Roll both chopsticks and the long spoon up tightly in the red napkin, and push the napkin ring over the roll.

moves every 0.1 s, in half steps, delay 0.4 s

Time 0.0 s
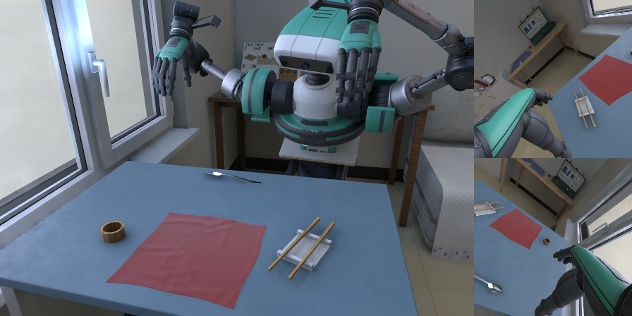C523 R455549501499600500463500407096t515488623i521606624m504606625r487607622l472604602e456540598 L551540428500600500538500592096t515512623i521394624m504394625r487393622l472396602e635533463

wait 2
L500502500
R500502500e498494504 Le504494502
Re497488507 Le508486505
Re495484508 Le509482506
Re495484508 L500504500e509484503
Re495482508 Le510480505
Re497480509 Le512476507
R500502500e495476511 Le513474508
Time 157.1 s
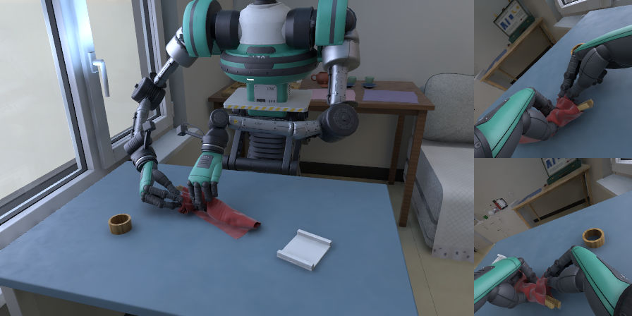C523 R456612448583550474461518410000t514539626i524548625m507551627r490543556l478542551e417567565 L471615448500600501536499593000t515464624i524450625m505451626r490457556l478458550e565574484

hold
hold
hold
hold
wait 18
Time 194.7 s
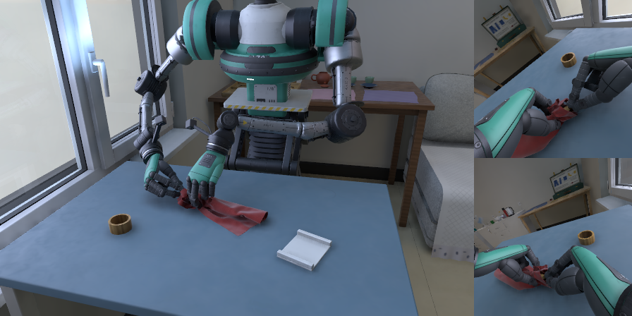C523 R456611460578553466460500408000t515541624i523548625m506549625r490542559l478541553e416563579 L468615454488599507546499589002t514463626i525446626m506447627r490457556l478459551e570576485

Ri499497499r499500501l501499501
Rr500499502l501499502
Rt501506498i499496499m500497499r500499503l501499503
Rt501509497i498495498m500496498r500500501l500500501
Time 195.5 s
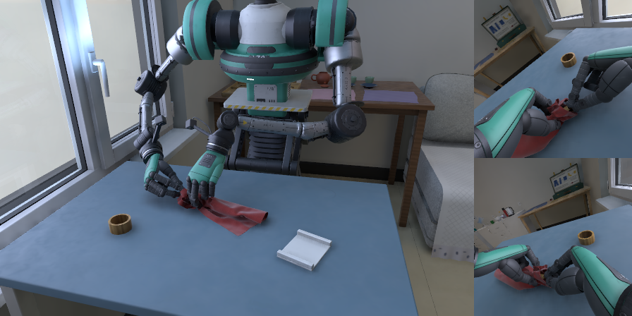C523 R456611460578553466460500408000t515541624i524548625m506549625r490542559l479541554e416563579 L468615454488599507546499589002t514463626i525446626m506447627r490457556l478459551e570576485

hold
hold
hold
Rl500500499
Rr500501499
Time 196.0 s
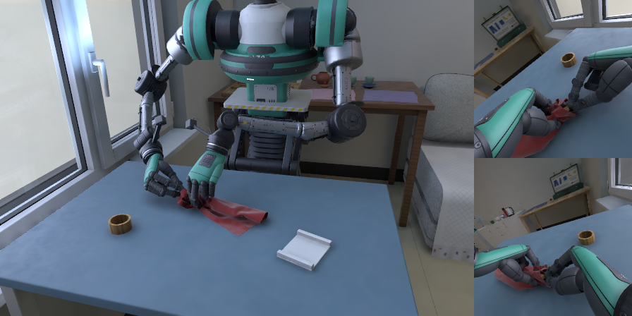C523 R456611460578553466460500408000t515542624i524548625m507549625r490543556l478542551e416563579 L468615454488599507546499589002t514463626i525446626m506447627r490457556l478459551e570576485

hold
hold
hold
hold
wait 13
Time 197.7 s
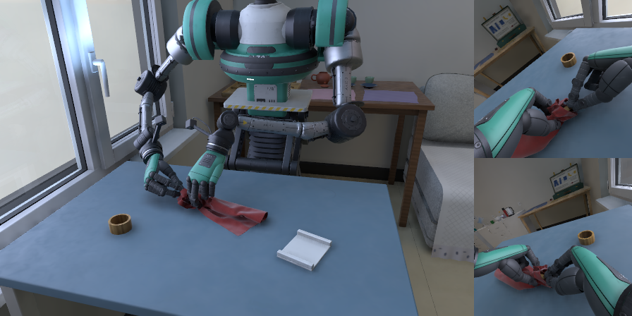C523 R456611460578553466460500408000t515542624i524548625m507549625r490544556l478542550e416563579 L468615454488599507546499589002t514463626i525446626m506447627r490457556l478459551e570576485

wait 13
R488498507
R473494514
R470494516
R473492512 L502500499
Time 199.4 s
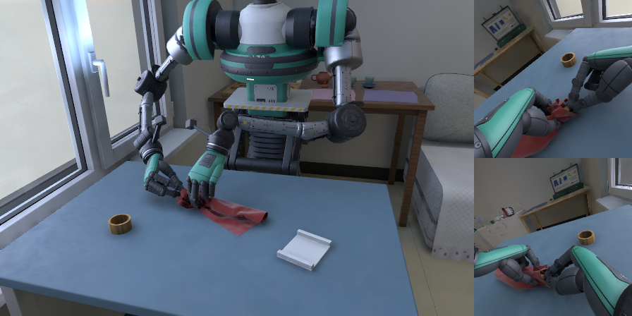C523 R456611460578553466460500408000t515542624i524548625m507549625r490544556l478542550e416563579 L468615454488599507546499589002t514463626i525446626m506447627r490457556l478459551e570576485

R478486510499500498500 L504492499504502509500
R486480508499500496500t500504499i499500500m499499500r500499501l501500501 L507482495509502518500
R495476504499500496500t500503499r500498503l501499503 L507476495510500522500
R499474503499500496500r500498504l501498504 L507474495511498524500e534498500
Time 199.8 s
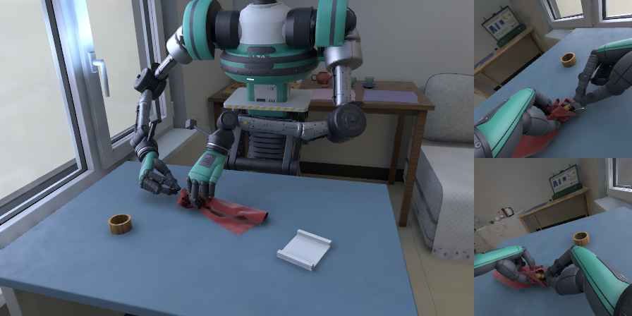C523 R451610463578553466460500408000t515541624i524548625m507549625r490544556l478542550e415561582 L468615454488599507546499589002t514463626i525446626m506447627r490457556l478459551e571576485

R499472503496500495500m500499499r500499504l501498504 L507476497513500523500
R499474503r500499503 L507476497513500523500
R499474503499498496500 L507476495513500523500
R498474501498498494500t501504499 L507478495510500522500
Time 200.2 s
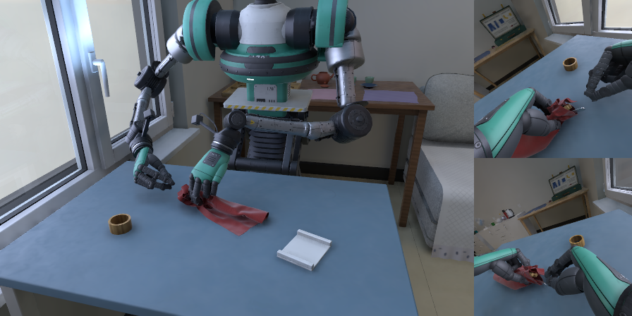C523 R448606464579551465460500408000t515541624i524550626m506550626r490542558l478541552e415559584 L469611453475596513546500589002t514463626i525446626m506447627r490457556l478459551e577576486

R498484501499500496500 L506486498507500512500
R500494500 L502494499502500506500
hold
hold
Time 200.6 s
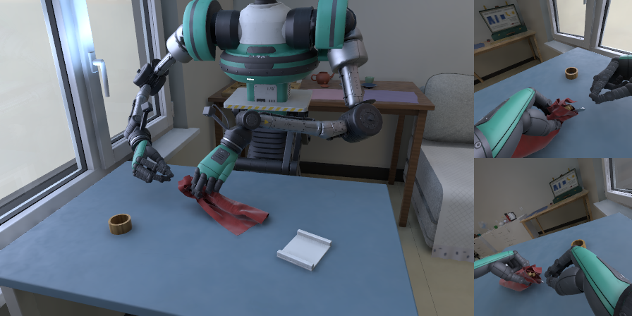C523 R448600465580548465460500408000t515541624i524550626m506550625r490541561l479540555e414558586 L470606453460589522546499589002t514463626i525446626m506447627r490457556l478459551e584576487

Rt500503499
hold
hold
hold
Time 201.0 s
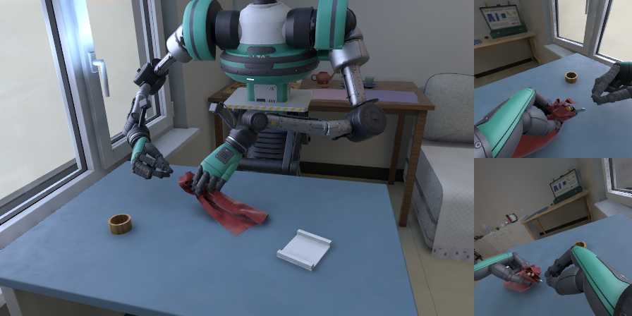C523 R448599465581547465460500408000t515542624i524550626m506550625r490541561l479540555e414558586 L470604452456587523546500589002t514463626i525446626m506447627r490457556l478459551e585576487

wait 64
R506502500 Lt502484495i498507497m499507496
R513506500 Lt502486496i498506498m500506497
R516506498 Lt502487496r500500501l500500501
R516506498 Lt501488496i498505498r500501502l500500502
R515506499i500499499r500500501l500500501 Lt501489497i499505498m499505498r500501503l501501502
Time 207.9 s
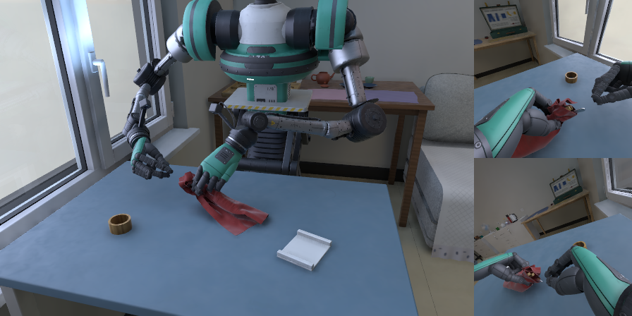C523 R448599465581547465460500408000t515541624i524550626m506550625r490541561l479540555e414558586 L470604452456587523546500589002t514463626i525446626m506447627r490457556l478459551e585576487

R515506499t501502499 Lt501490497r500501503l501501502
R509504501 Lr500501503l501501502
Ll500501502
Lr500500502
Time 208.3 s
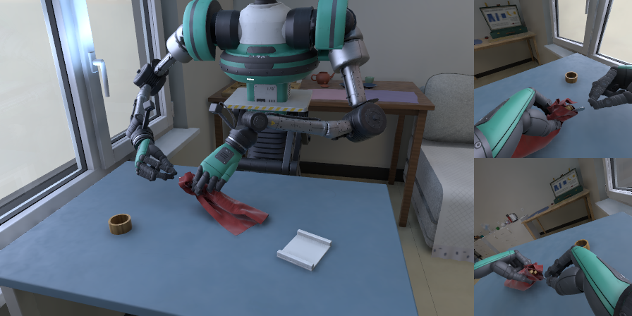C523 R451600464581547465460500408000t515541624i524550626m506550625r490541561l479540555e414558585 L470604452456587523546500589002t514463626i524446626m507447626r490458558l478459552e585576487

Rt500502500 Lt501491498m500504498l500500502
Rt500504499
R504502499i499498499m500498499 Li499504499r500500501
R509502495r500500499l500500499
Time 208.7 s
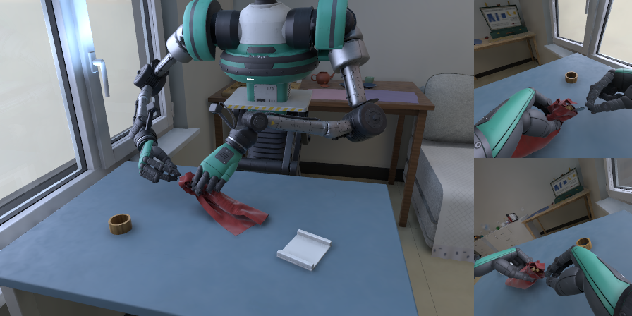C523 R453601464581547465460500408000t515541624i524550625m506550625r490541562l479540556e415559585 L470604452456587523546500589002t514464626i525446626m507447627r490459561l478460555e585576487

R509502495e494496489
R509502495
R509502495
R509502495r500501499
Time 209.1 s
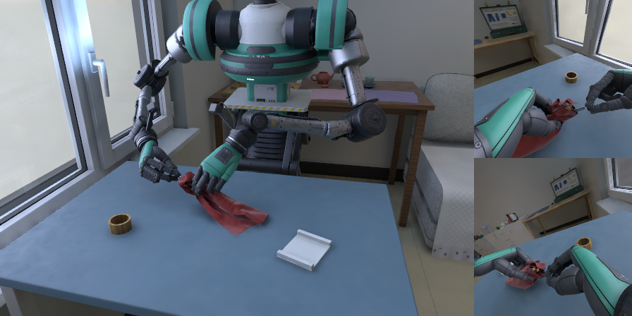C523 R453601464581547465460500408000t515542624i524550625m506550625r490541562l479540556e415559584 L470604452456587523546500589002t515464626i525446626m507447627r490459562l478460556e585576487

R511500494
R511500494
R511502494
R510500492t501508497i499496499m500497498 Lr500501501
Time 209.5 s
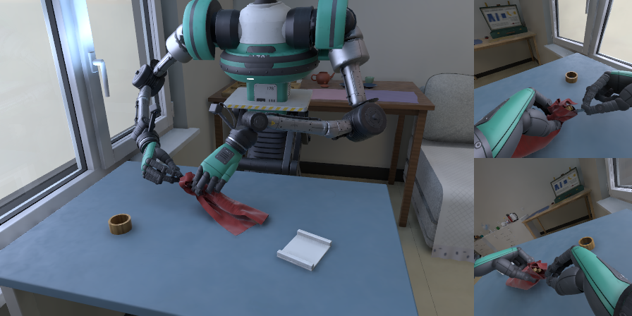C523 R455602463581547465460500408000t515542624i524550625m506550625r490541561l478540555e414559583 L470605452456587523546500589002t514464626i525446626m507447627r490459562l478460557e585575487

R511500494t501511496i499495498m499495497r500500498l501501498
R509500495i498492498r499500497
Rt501506498i499494498m500497499l501501498
Rr500500499l500500499
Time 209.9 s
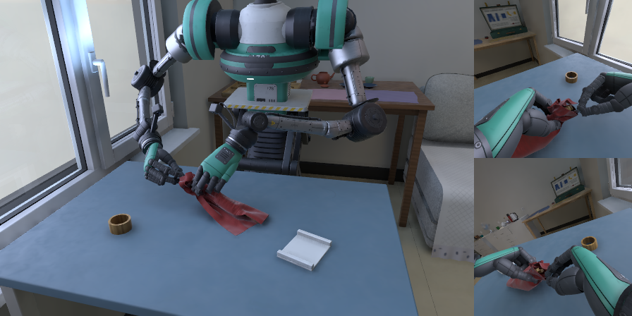C523 R457602461581547465460500408000t515542624i524550625m506550625r490542561l478540555e413559581 L470604452456587523546500589002t514463626i525446626m507447627r490459563l478460557e585575487

R502502499r500500501
hold
hold
Rr500500499
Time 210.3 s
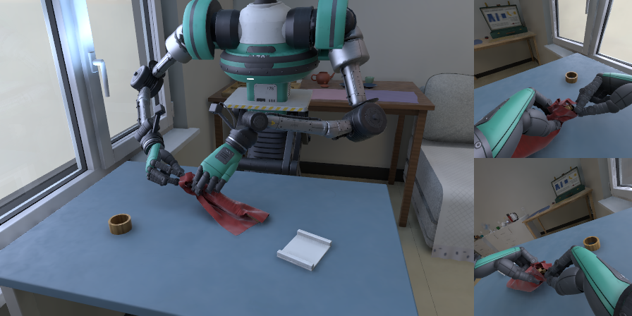C523 R458602460581547465460500408000t515542624i524546624m506549625r490542558l479541553e413559580 L470604452456587523546500589002t514463626i525446626m507447627r490460563l478460557e585575487

Rr500500499
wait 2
Rr500501500
hold
Rl500501500
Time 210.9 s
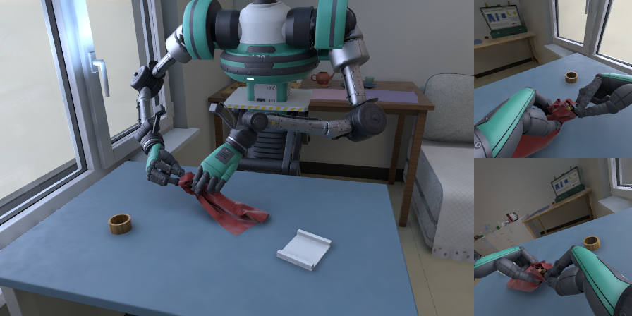C523 R458602460581547465460500408000t514541624i524546624m506549625r490542558l478540553e413559580 L470604452456587523546500589002t514463626i525446626m507447627r490460563l478460557e585575487

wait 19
R491494504
R483488506t501506498i499500500m500499499r500499501l501499501 Lt501487496i498506498m499506497
R481486507t501499500i500506501m500504500r500500503l501498503 Lt502483494i498508497m499508496r500499498l501500499
R482488503i501507501r500498506l501497504 Lt502481494i497509497r500500497l501499498
R487490499t501493501i501511501m500509501r500500504l500499505
R490490495t501499500i501508501m500503500r500500502l500500504 Lr500500497l500500498
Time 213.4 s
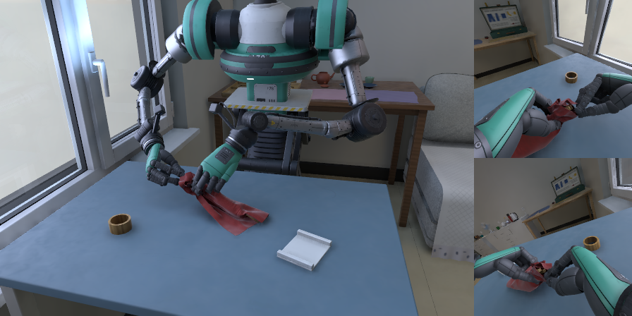C523 R457601461581547465460500408000t514541624i524546624m507549625r490542558l478541553e413558581 L470604452456587523547500589002t514463626i525446626m507447627r490460563l478460557e585576487

R490490491t501494500i500512500m500507500r500500502 Ll500500498
R492492490t500499500i500503500m500501500r500499503 Lr500499497l500500498
R496494489t500494500i500506499m500506500r500500502 Ll500499498
R498496490t500498500i500501499m500502500r500499501 Lr500499498l500499498
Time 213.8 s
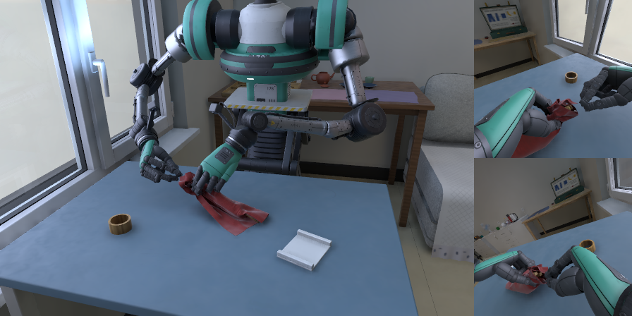C523 R454599461581547465460500408001t515538625i524552626m507556625r490541564l479539558e412557581 L470604452456587523546500589001t514463626i524446627m507447626r490460561l479459555e585576487

R503496490t500493500i500507500m500507500
R506500493t500492500i500508500m500507500 Lr499499499
R510502492 Lr499499499
R514504491
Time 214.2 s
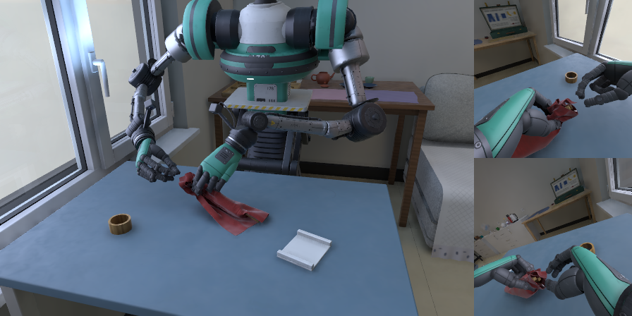C523 R452598459581547465460500408011t515534624i524560625m507560625r490541566l479539559e411557579 L470604452456587523546500589001t514463626i524446627m507447626r490459558l478459552e585576487

R516506492 Lr500499499
R514506492m500501500
hold
R502500499
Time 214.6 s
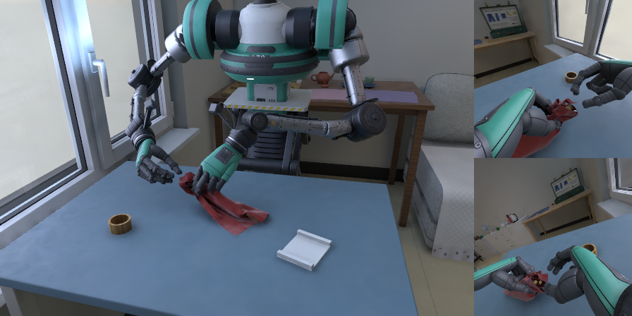C523 R454598457581547465460500408026t515526624i524568625m507567625r490540566l479539559e411558577 L470604452456587523546500589001t514463626i524446627m507447626r490458556l478458551e585576487

hold
hold
R502502499t500502500i500501500
R503502497t501506499i499499500m500498500r500500498l500500499
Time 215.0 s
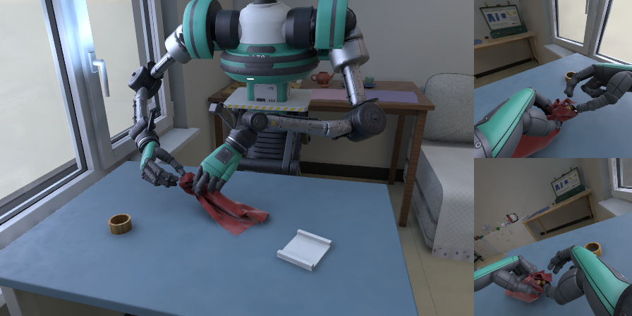C523 R456599456581547465460500408028t515525624i524568625m507568625r490540566l479539559e412559576 L470604452456587523546500589001t514463626i524446627m507447626r490457556l478458551e585576487

R503502497t500502500i500499500r500501500l501500500
R503504497t500502500i500496500m500496500
Ri500501500m499500500r500500501l500500501
Rt500505499i500499500m500498499r500500499l500500499
Rt500506499i500499500r500500497l500500497
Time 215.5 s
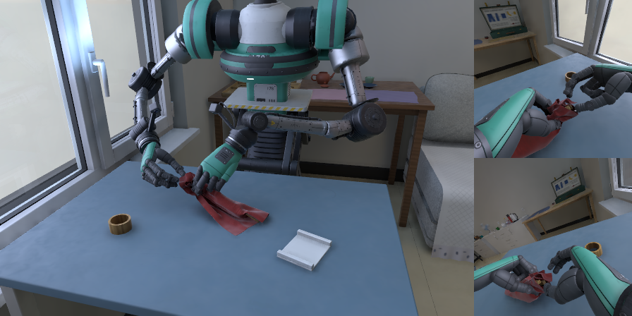C523 R457599455581547465460500408024t515529624i523568625m507567625r490540565l479539559e412560576 L470604452456587523546500589001t514463626i524446627m507447626r490457556l478458551e585576487

Rt500506499i500497500m500497500
Rm500498500r500500497
Rr500500497l501500498
Rt500505499i500498500m500498500l501501498
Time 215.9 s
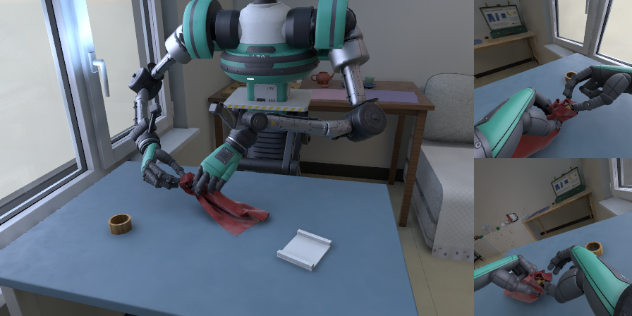C523 R457600455581547465460500408020t515531624i524567625m506565624r490540565l479539558e412560575 L470604452456587523546500589001t515463626i524445627m507447626r490457556l478458551e585576487

Rt500502500i500499500m500499500r500500497l500500498
Rr499501498l500501499
Rt500502500m500499500
Ri500499500r500501500
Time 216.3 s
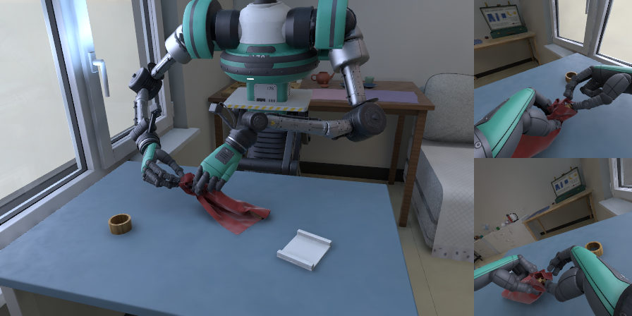C523 R457600455581547465460500408015t515533624i524564625m506563624r490540561l479540555e412560576 L470604452456587523546500589001t515463626i524445627m507448626r490457556l478458551e585576487

hold
Rm500499500r500500501
Rt500503499i500499500
Rm500499500
